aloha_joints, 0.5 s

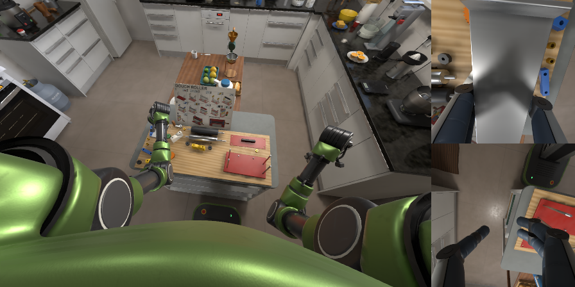R joints 26 4 124 -28 -97 -144, 428 -443 1163, 0 0 -100, -30 95 0, 46, tips 0 -32 145, 12 31 147, -12 31 147. L joints 16 19 79 -37 -82 -110, 572 429 1020, 1 0 -100, 7 100 0, 1, tips 0 8 145, 12 -10 146, -12 -10 146. Torso joints 839. Base. Head 8 62. Camera 99 9 1825, 46 6 -88, 13 -99 0
[0.278, 0.327, 1.372, -0.653, -1.440, -1.916, 0.01, 0.000, 0.008, 0.145, 0.012, -0.010, 0.146, -0.012, -0.010, 0.146, 0.445, 0.069, 2.157, -0.492, -1.687, -2.516, 0.37, 0.000, -0.032, 0.145, 0.012, 0.031, 0.147, -0.012, 0.031, 0.147, 0.839, 0.000, 0.000, 0.000, 0.133, 1.081]

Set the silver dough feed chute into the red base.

[0.024, 0.274, 1.572, -0.601, -1.486, -2.113, 0.00, 0.000, -0.005, 0.138, 0.012, 0.001, 0.141, -0.012, 0.002, 0.141, 0.446, 0.069, 2.157, -0.491, -1.687, -2.516, 0.37, 0.000, -0.032, 0.145, 0.012, 0.031, 0.147, -0.012, 0.031, 0.147, 0.839, 0.000, 0.000, 0.000, 0.133, 1.081]
